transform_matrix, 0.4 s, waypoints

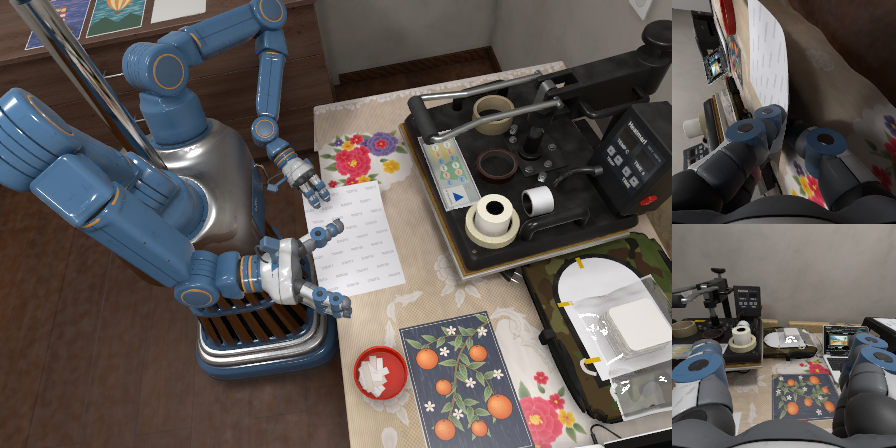R 390 -405 380, 100 -3 -7, -3 -100 1, 115, tips 0 -72 116, 15 70 117, -15 70 117. L 332 -27 50, 48 -72 -49, -31 39 -87, 0, tips 0 8 117, 15 -7 119, -15 -14 120. Camera 456 -760 1053, -7 54 -84, 98 -10 -15
right matrix: 0.070 -0.033 0.997 0.390 0.004 -0.999 -0.033 -0.405 0.998 0.007 -0.070 0.380; gripper: 0.115; thumb: 0.000 -0.072 0.116; index: 0.015 0.070 0.117; middle: -0.015 0.070 0.117
left matrix: -0.819 -0.311 0.483 0.332 -0.573 0.386 -0.723 -0.027 0.038 -0.869 -0.494 0.050; gripper: 0.000; thumb: 0.000 0.008 0.117; index: 0.015 -0.007 0.119; middle: -0.015 -0.014 0.120

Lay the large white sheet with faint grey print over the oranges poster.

right matrix: 0.070 -0.033 0.997 0.390 0.005 -0.999 -0.033 -0.404 0.998 0.007 -0.070 0.381
left matrix: -0.759 -0.402 0.511 0.367 -0.616 0.191 -0.764 -0.043 0.210 -0.895 -0.393 0.072; thumb: 0.000 0.005 0.116; index: 0.015 -0.007 0.120; middle: -0.015 -0.006 0.119
